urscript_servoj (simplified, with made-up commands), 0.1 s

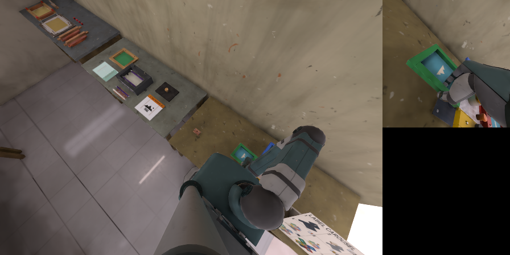R joints 7 91 129 -77 -6, 310 -18 925, -1 -6 -100, 100 -3 0, 5, tips 15 31 124, 16 59 125, 7 44 68. Torso joints 988. Base. Camera -18 210 1913, 27 24 -93, 66 -75 0
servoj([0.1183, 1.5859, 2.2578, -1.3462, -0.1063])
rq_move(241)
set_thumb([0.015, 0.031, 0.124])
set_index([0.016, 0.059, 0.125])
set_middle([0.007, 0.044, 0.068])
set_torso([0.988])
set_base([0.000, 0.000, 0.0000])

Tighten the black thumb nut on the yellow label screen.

servoj([0.1207, 1.5911, 2.2579, -1.3577, -0.1187])
rq_move(255)
set_thumb([0.016, 0.043, 0.121])
set_index([0.018, 0.047, 0.122])
set_middle([0.007, 0.044, 0.066])
